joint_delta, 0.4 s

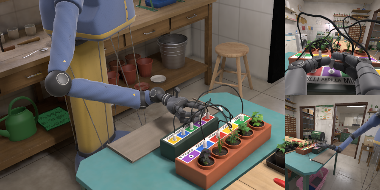R joints 28 51 -74 103 66 -37 127, 834 -399 905, 97 -25 -6, -25 -97 1, 3, tips 0 -15 159, 15 8 162, -15 13 161. Torso joints 795. Base. Camera 1501 -1843 1878, -49 73 -47, 85 52 -7

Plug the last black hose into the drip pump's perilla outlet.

R498499500497499502502497t500523483i500480486m500479488 B500500500
